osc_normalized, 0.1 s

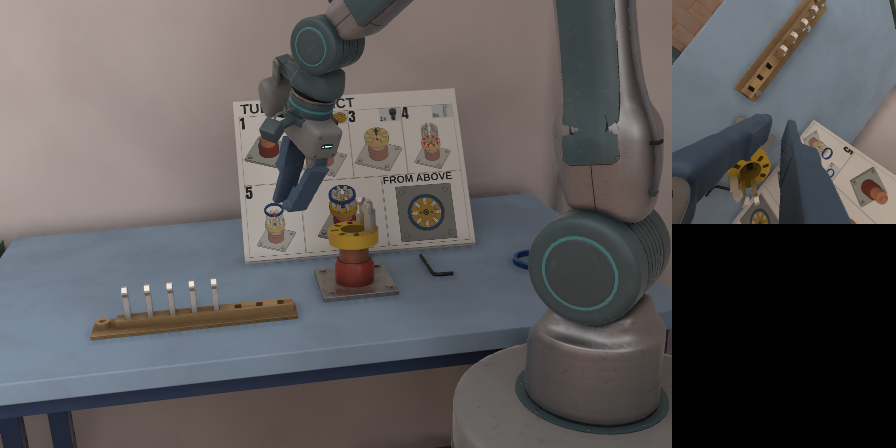R 384 316 173, 32 25 -92, 85 36 39, 17. Camera -712 408 491, 94 -14 -32, -16 -99 -4

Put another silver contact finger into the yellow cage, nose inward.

[-0.020, 0.120, -0.035, -0.115, 0.006, 0.255, 0.63]
